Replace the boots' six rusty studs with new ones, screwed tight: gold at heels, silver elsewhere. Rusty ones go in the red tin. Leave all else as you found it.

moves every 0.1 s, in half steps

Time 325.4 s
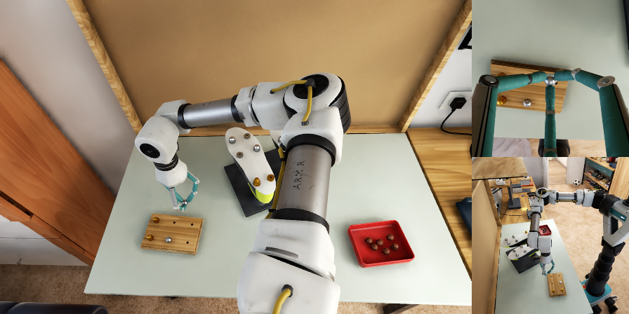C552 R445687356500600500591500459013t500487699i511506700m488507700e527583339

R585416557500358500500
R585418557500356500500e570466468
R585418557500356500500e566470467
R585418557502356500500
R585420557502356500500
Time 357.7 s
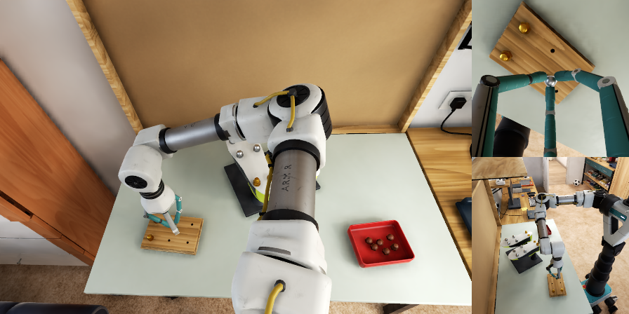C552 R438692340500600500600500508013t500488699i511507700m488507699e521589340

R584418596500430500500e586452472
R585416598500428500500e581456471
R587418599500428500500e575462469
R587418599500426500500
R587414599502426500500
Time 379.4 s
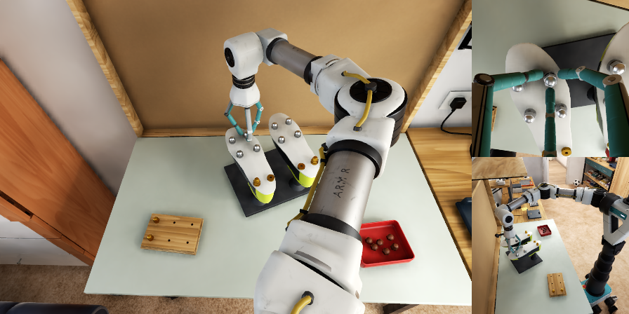C552 R493668405500600500597500476025t500481699i517510699m484509699e543581332

R497496497500384500500t500505500i496498500m504498500
R498496499500412500500m504498500
R500496498500444500500t500505500i497498500m504498500
R500496498500468500500t500505500i496498500m504498500
R499496496500490500500t500505500m501500500
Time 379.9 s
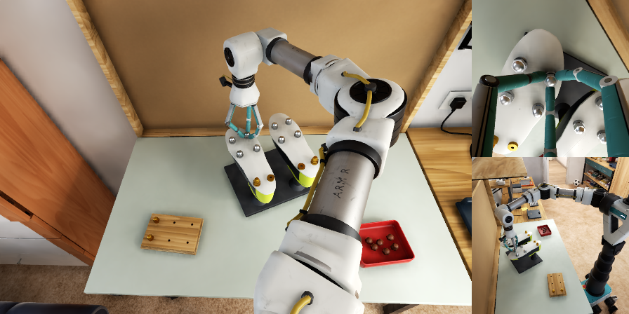C552 R493668405500600500594500534015t500487700i513508699m487507700e543581332

R499498496500514500500t500502499i498499499m503499499
R499498496502554500500t500506497i494495497m508496497
R499498496502594500500t500508497i491494496m511494496e500494500
R500496498500624500500
R500496498500638500500i490496497m508493497
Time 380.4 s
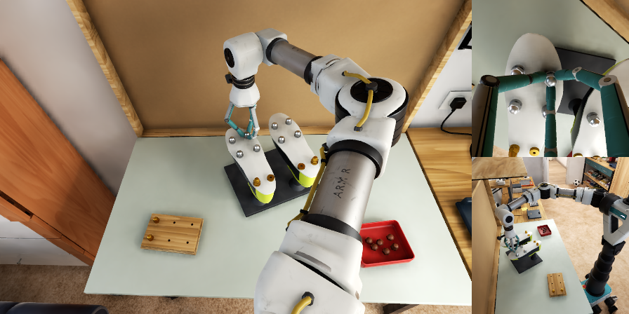C552 R493668404500600500600500497013t500488699i513506699m489507699e544581331

R498498499500642500500
R500496498500644500500
R499496496500644500500
R499496496500644500500
R499498496500644500500
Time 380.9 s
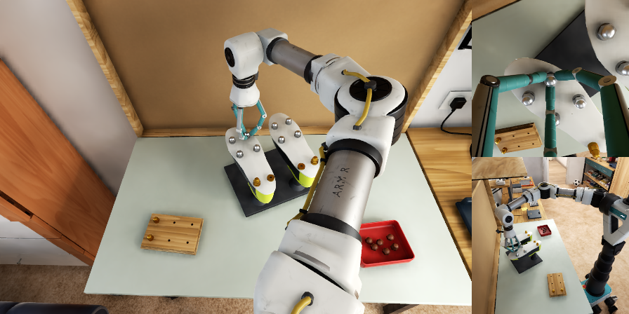C552 R493668405500600500554500416013t500487700i512506699m489506699e543580331

R499498496500644500500e498496500
R499498496500646500500
R497496497500638498500
R497496497500602498500t500509497i489496496m510493496
Rt500510497i488496496m511493496
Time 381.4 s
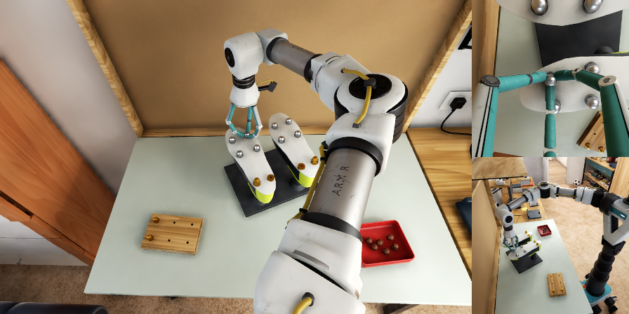C552 R493668405500600500466500406013t500487700i512506699m489506699e543579332

R497496497500526500500t500511496i487495495m512492495
hold
Ri487494495m513492495
hold
R497496495500502500500t500513495i484492494m515490493
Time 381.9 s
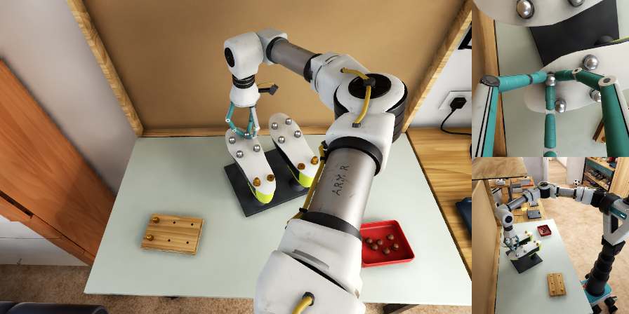C552 R493668405500600500455500411013t500488699i512507699m489506699e543579332

R497496495500516500500t500517493i480490491m519488491
R499496494500534500500i479490491m520488491
R499496494500550500500
R497496495500556500500t500517494
R497496495500560500500
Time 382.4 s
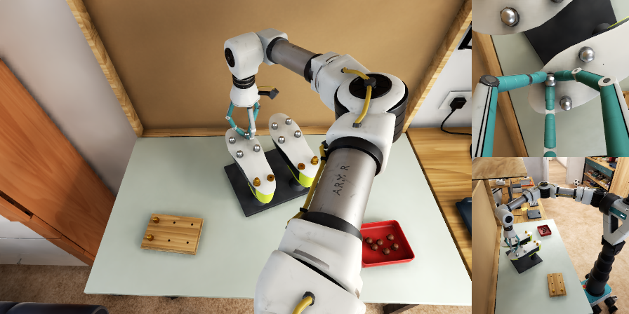C552 R494668405500600500434500425012t500488699i511506699m489506699e543579332

R497496497500560500500
R497496497500560500500
R497496495500560500500e498496500
R497496495500560500500m519486491
R497496495500562500500
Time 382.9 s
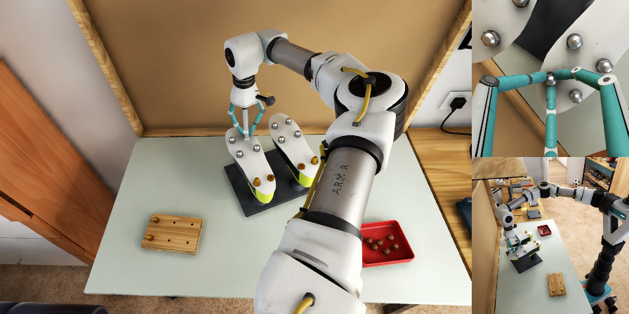C552 R493668405500600500410500456012t500488699i513505699m490507699e543578332

R497496495500562500500i477493491m517485491
R497496495500562500500
R497496495500560500500i476495491m516483491
R497496495500558500500
R497496495500544500500
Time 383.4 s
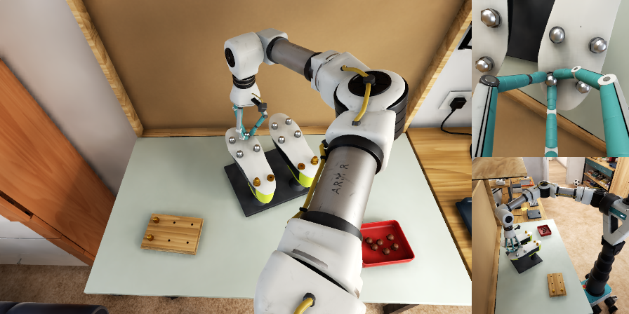C552 R494668405500600500400500494012t500488699i513504699m491508699e543578332

Ri475496491m515481491
hold
R496496493i474498491m513479491
hold
Rt501517494i473499491m513478491
R496496493500500500500t500513496i479499494m510483494
R496496493500492500500t500504498i493500498m503494498
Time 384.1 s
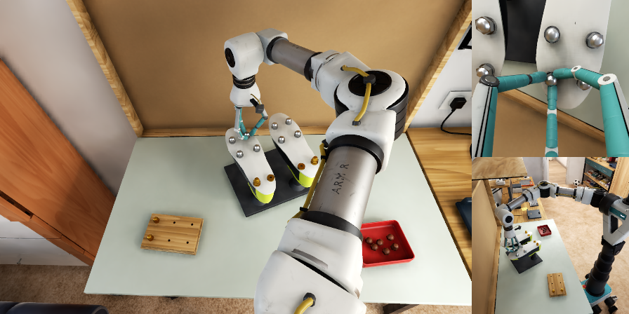C552 R494668405500600500400500502013t500488699i514504699m491508699e543578332

R496496493500482500500t500499500i501500500m499500500
R497496495500470500500t500499500i501501500m499501500
R497496495500464500500t500499500i502501500m499501500
R497494497500466500500t500499500i502502500m499501500
R497492497500472500500t500498500i503502500m498501500
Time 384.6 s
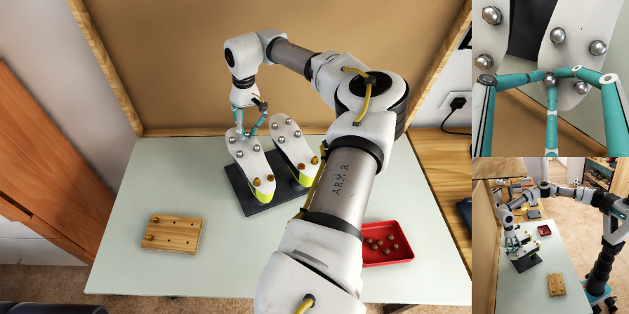C552 R493668405500600500401500484018t500484699i516505699m489510699e543578332

R499484496500482500500t500498499i501501500
R497476495500488500500
R482462486500480500500t500499500i500501500m498500500
R462454473500464500500i500502500m497500500
R434452451500438500500t500499501i500503501m497499500
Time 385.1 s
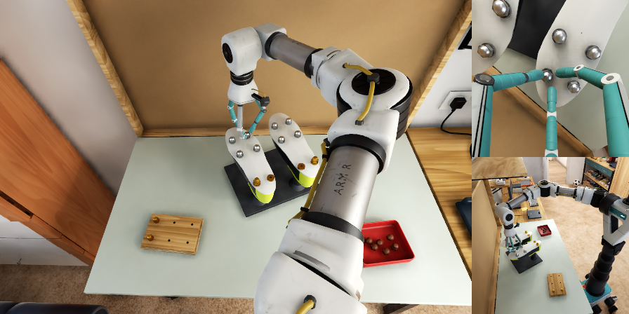C552 R491663403500600500405500470023t500482699i517506699m486511699e543576331

R408458433500416500500e488474503
R392474418500398498500i500502500m499499500
R385494412500388498500m499500500
R385522412500384500500
R387544413500382500500
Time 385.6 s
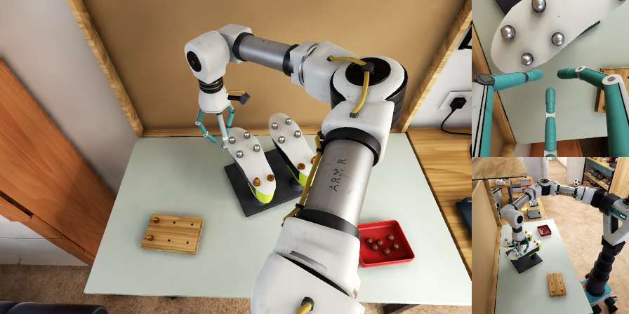C552 R472660389500600500443500418025t500481700i517509699m484510699e540573333

R388562415500382500500
R388568417500382500500
R388572417498382500500
R388572417498382500500e433538527
R389574415500382500500e430534524
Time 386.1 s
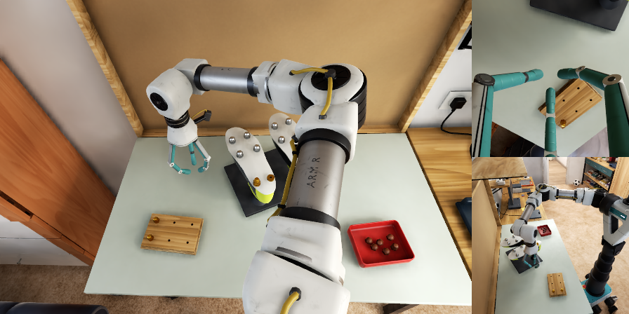C552 R450673373501600500519500402025t500481700i517509699m484510699e529579338

R389574415500382502500e422536524
R389574415500382502500
R390574417500382502500
R393572420500386500500
R398566423500392500500
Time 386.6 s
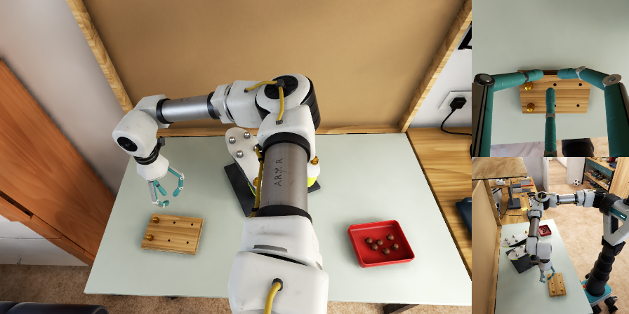C552 R429688357500600500584500445025t500481700i517509699m484510699e512586342

R415554435500412500500
R438538452500434502500
R464522472500460502500
hold
R494502493
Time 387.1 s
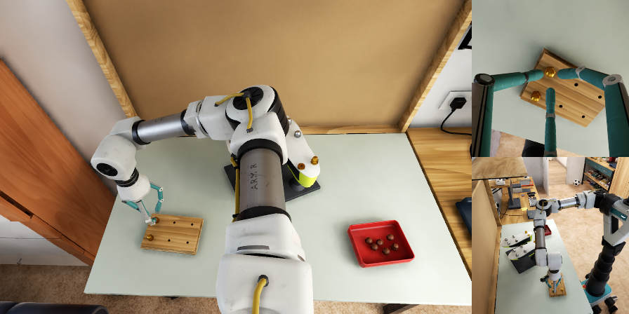C552 R417696348500600500599500486025t500481700i517509699m484510699e500592343

hold
hold
R497508497
R500518498
R500528498
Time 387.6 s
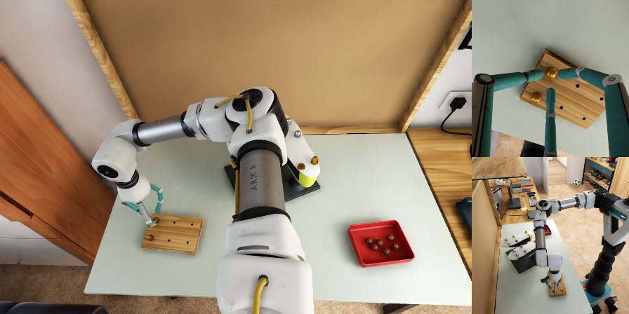C552 R417698348500600500599500487025t500481700i517509699m484510699e500592343

R500534498
R498534499
R498532499
R500526498
R500518498
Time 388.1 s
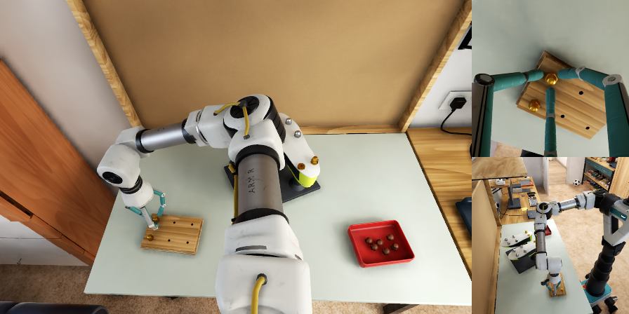C552 R417704348500600500599500487025t500481700i517509699m484510699e499596343

R500510498
hold
hold
Rt500503500i498499500m502498500
Rt500505500i496498500m504497500
Rt500505500
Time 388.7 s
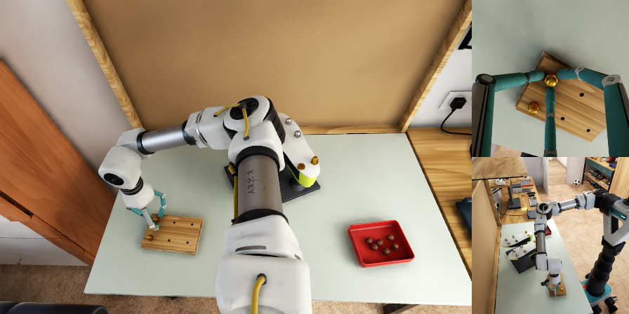C552 R417705348500600500599500487021t500484700i515508699m485508699e499597343

Rt500505500i496498500m504498500
Rt500505500i496498500m504498500
Rt500501500i500501500m501500500
Rt500504498i495497498m505497498
Rt500507497i491495496m509494496
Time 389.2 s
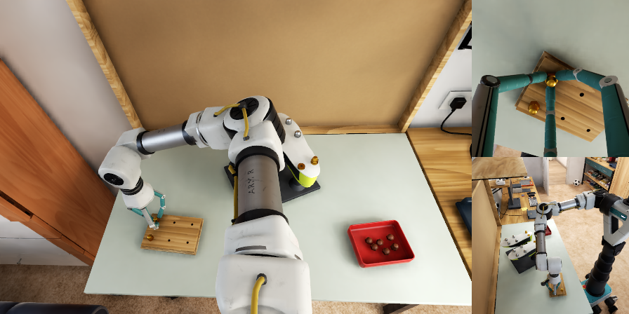C552 R417705348500600500599500487014t500488699i513508699m488507700e499597343

hold
Ri491494497m509494497
Rm509495497
hold
Ri492495497
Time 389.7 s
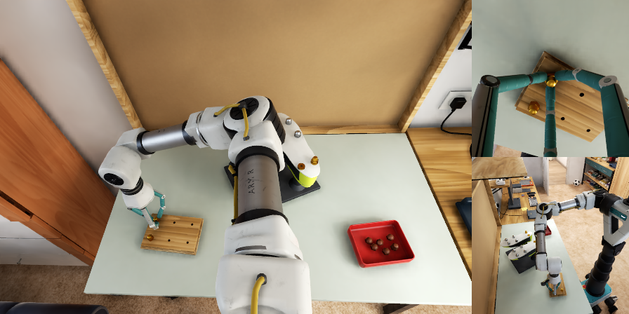C552 R417705348500600500599500487013t500488699i512507699m488507699e499597343

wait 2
R500490498
R500482498
R501474498500498500500
R508468498500496500500
R525452502500486500500
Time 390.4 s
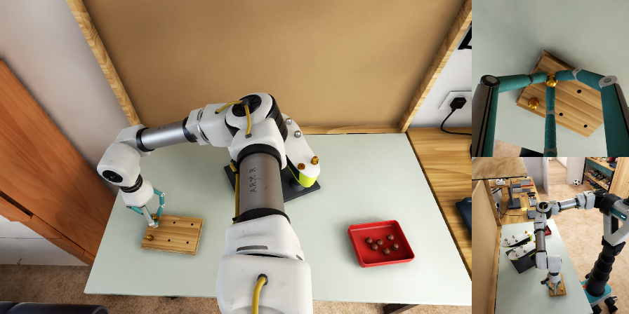C552 R418701348500600500599500488013t500488699i512507699m488507699e500596343

R550436508500476498500e558452500
R578420513500464498500
R600410520500454500500
R613408521500448500500
R619406521500444500500
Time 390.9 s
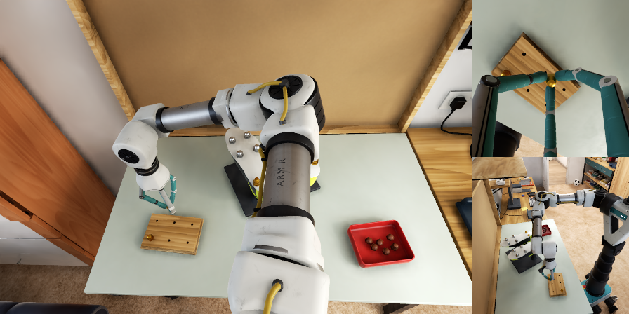C552 R434686352499600500599500515013t500488699i512507699m488507699e516585342

R621406521500444498500
R621404521500444498500
R621404521500444498500
R621406523500442498500
R621408523500442498500e606464440
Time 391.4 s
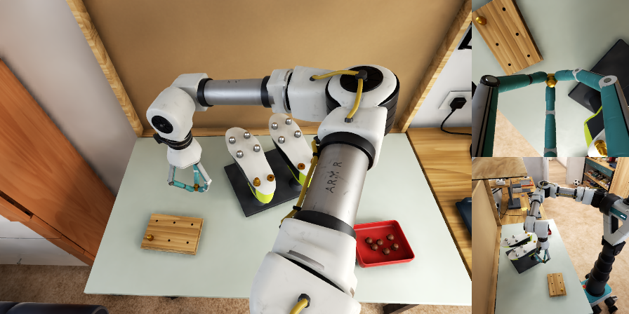C552 R459668357500600500586500551013t500488699i512507699m488507699e540576333

R621412523500442498500e605468434
R626428524500444498500e598478432
R632448522500444498500e595494428
R639472526500442498500e594508424
R645490527500442500500i491496497e587514422
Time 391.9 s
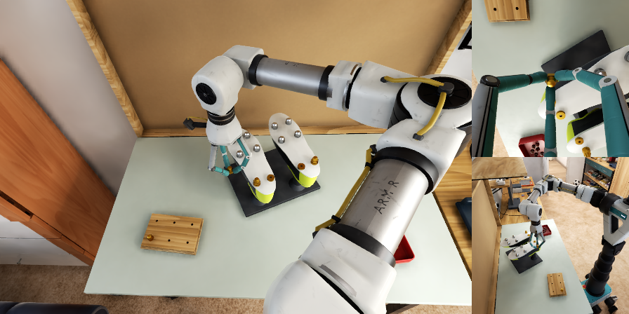C552 R484657362500600500560500580013t500488699i512507699m488507699e559573320

R647502526500442498500
R650508528500442498500
R650510528500442498500
R650510528500444500500
R647510526500444500500
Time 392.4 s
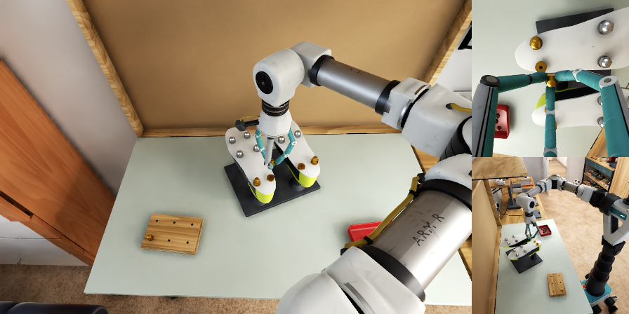C552 R514659368499600500526500597013t500488699i512507699m488507699e574577305

R638510525500448498500
R612508519501456498500
R582504514501468498500e517506471
R547500507502480500500e510502483
R521498503e504500493
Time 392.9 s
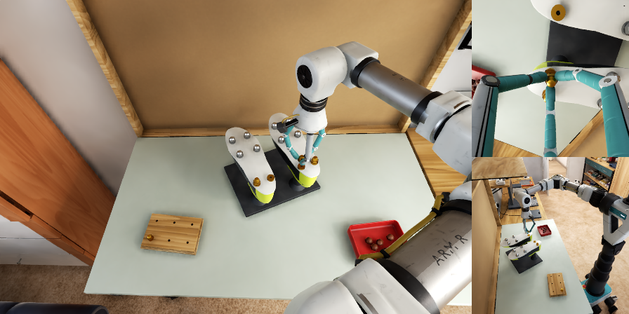C552 R533660372499600500502500600013t500488699i512507699m488507699e580579296

Re500498498
R500498498
R498498499500500498500
hold
hold
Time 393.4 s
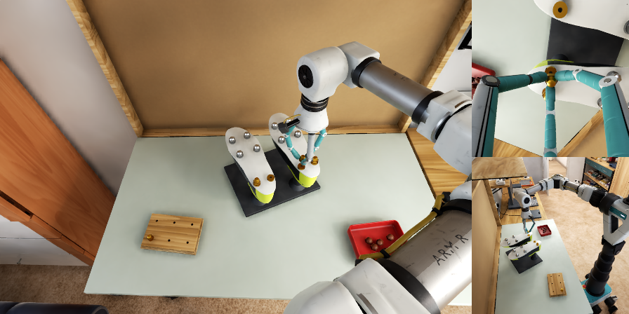C552 R533660372500600500501500600013t500488699i512507699m488507699e580579296

R499506496t500507498i489493496m512494495
R499518496t500509497i487492495m515492494
R501528496i486492495
R499532496t500510497
R500526498
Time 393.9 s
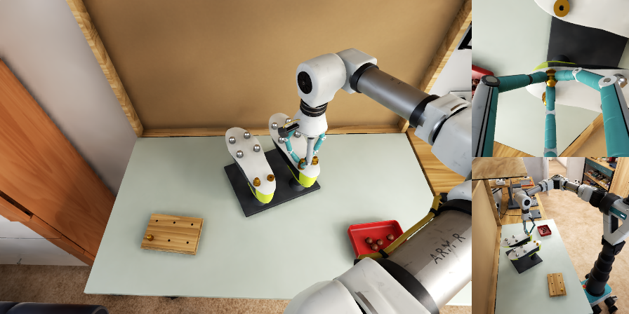C552 R534665372500600500501500600013t500488699i512507699m489507699e580580297

R500518498502508500500
R500510498502544500500
R497504497500586500500
R498500499500618500500
R498500499500634500500
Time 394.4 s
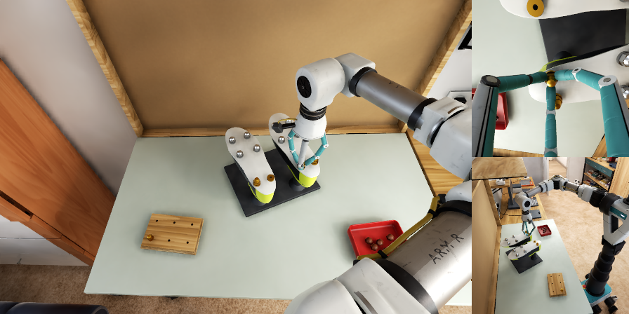C552 R534667372500600500543500590013t500488699i512506699m489507699e580581297

R500500498500640500500e503500497
R500500498502644500500
R500500498500646500500
R500500498500646500500i485494495m513491495
R500500498500644500500e502500500
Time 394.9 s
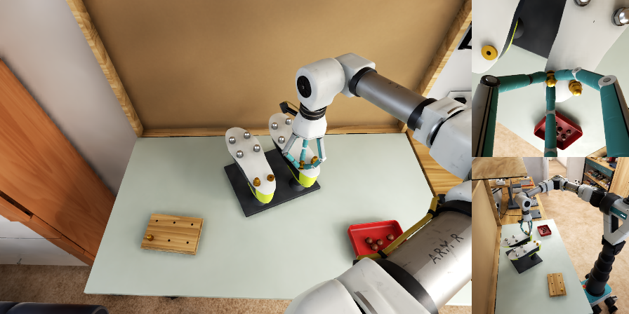C552 R533667372500600500599500516013t500488699i512506699m489507699e580581297

R500500498500644500500
R500500498500644500500
R501500498500646500500
R501500498500646500500
R501500498500644500500
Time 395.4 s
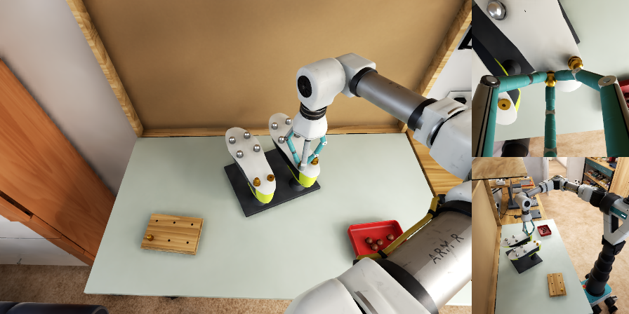C552 R533667372499600500569500427012t500488699i512506699m489506699e580581297

R501500496500644498500
R499500496500644498500
R499500496500644498500
R499500496500644500500
R499500496500644500500
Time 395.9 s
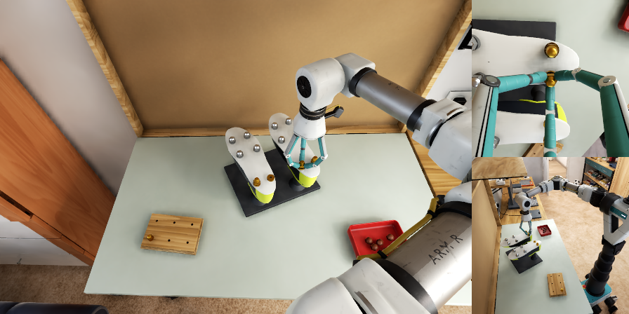C552 R533667372500600500479500402012t500488699i512506699m489506699e580582297

R499500496500646500500
R499500496500646500500
R499500496500646500500
R499500496500644500500
R499500496498644500500
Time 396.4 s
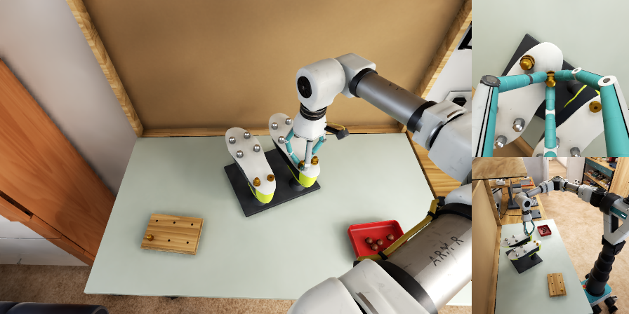C552 R534667372500600501407500463012t500488699i512506699m489506699e580583296

R499500496498644500500
R499500496500644500500
R497500497500644500500
R497500497500638500500
R498500499500602500500
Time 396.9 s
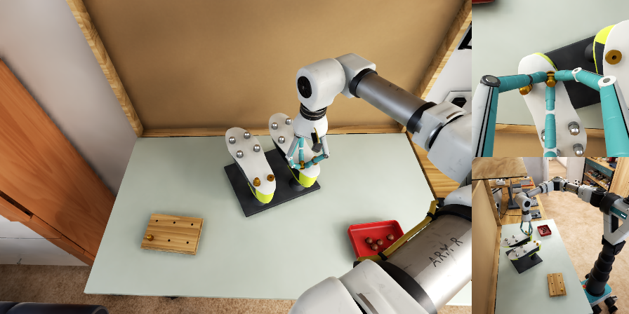C552 R534667372500600500416500554012t500488699i512506699m489506699e580583296

hold
R498500499
R498500499500508500500
hold
hold
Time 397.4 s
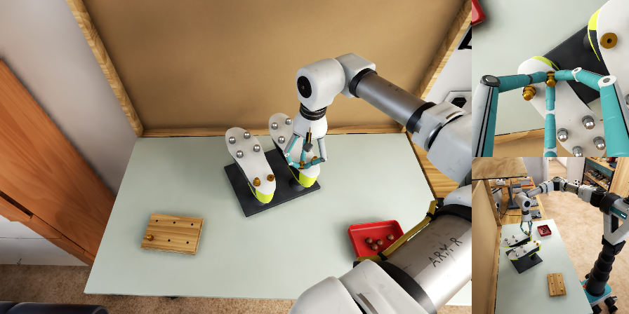C552 R534667372500600500427500568012t500488699i512506699m489506699e580584297

R498500499500496500500t500508497i489496496m510493496
R498500499500488500500t500503499i496499499m503498499
R498500499500476500500t500499500i501500500m499500500
R498500499500458500500t500499500i501500500m499501500
R498500499500424500500t500498500i501501500m498501500
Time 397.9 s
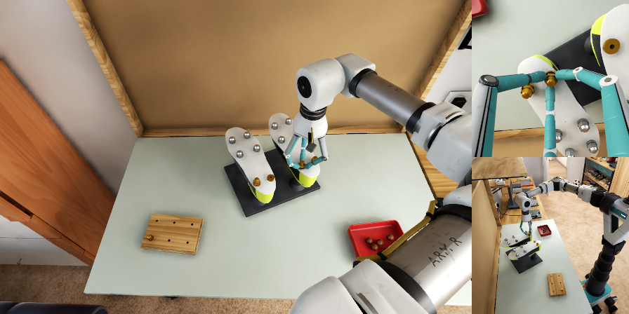C552 R534667372500600500418500558016t500486699i514507699m487507699e580584297

R497498497500390500500t500498500i502501500m498502500
R497498497500366500500t500495500i504502500m497502500
R497498497500354500500t500495500i504502500m497502500
R498496499500350500500t500497500i502501500
R500496498500348500500i499500500e501498498
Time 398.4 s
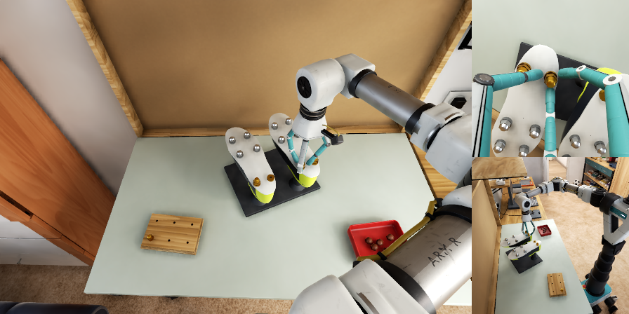C552 R534667372500600500404500472026t500480699i518510699m484509699e580585297

R499496496500348500500i499500500
R499498496500348500500
R497498497500348500500
R497498497500346500500
R498498499502346500500e503496497
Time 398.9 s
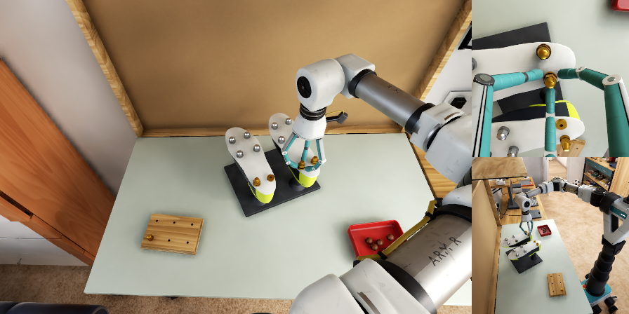C552 R534668372500600499475499403025t500481699i517510699m484509699e580584297

R498496499502346500500
R500496498500348500500
R498496499500348500500
R499498496500348500500
R497498497500348500500
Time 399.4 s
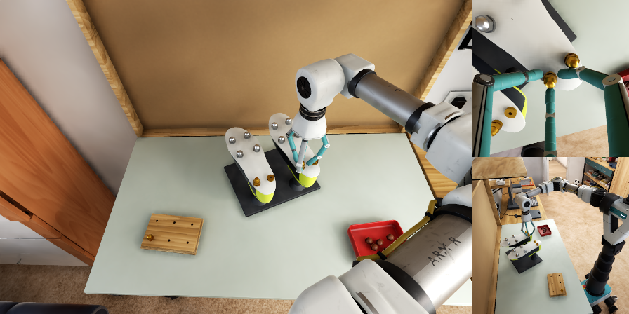C552 R534668372500600500570500428025t500481699i517510699m484509699e580584297

R499498496500348500500
R500498498500348500500e500498500
R498498499500348500500
R498496499500348500500
R497496497500348500500
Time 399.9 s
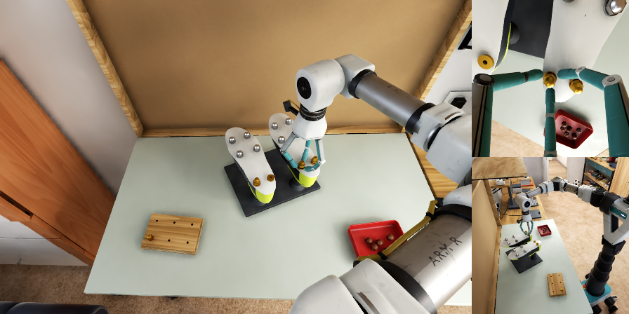C552 R534668372500600500597500522025t500481699i517510699m484509699e580584297

R498498499500348500500
R499498496500348500500
R499498496500352500500t500503500i498499500m502499500e502496500
R499498496500378500500t500505500i496498500m504498500
R498496499500408500500t500505500
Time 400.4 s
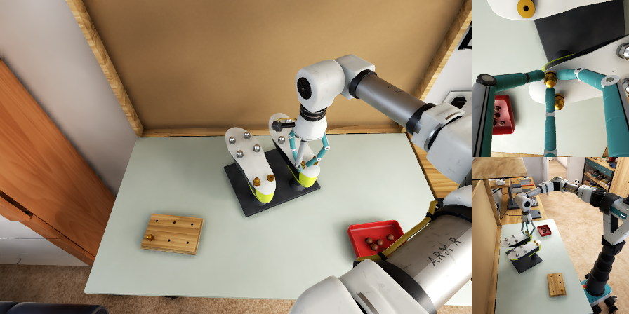C552 R534668372500600500538500592019t500484699i514508699m486508699e580584297

R498496499500442500500t500505500i496498500m504498500
R498496499500468500500t500505500i496497500m504498500
R500498498500490500500t500500499i496497500m504498500
R500498498500514500500t500503499i498498499m502498499
R500498498500556500500t500508497i493495497m507496497
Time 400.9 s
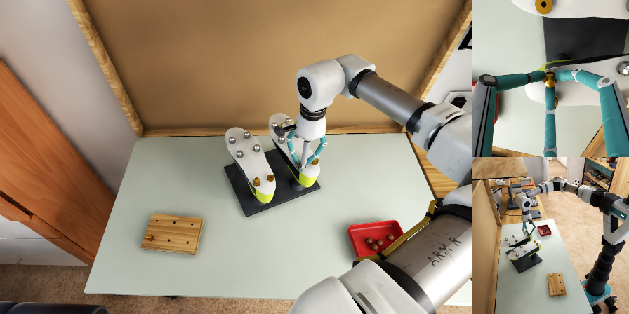C552 R534668372500600500524500597015t500485700i512507700m489506700e580584297

R499498496500596500500t500513496i488493494m512493495
R497498497500626500500t500513496i486493494m513492495
R498498499500640500500t500512496m512492495
R498496499500646500500i486493495
R500496498500648500500e500498500
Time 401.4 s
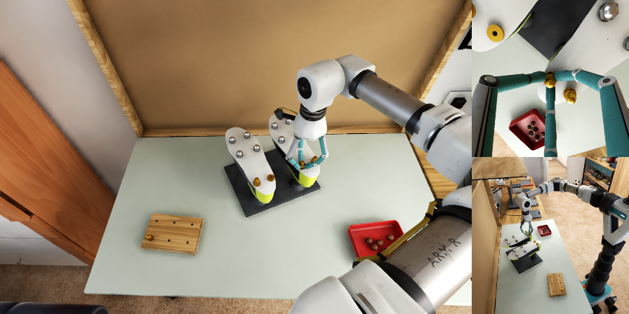C552 R534668372500600500589500546013t500487699i511507699m490507699e580585297

R500496498500650500500
R500498498500650500500
R500498498500650500500
R500498498500648500500
R500496498500648498500
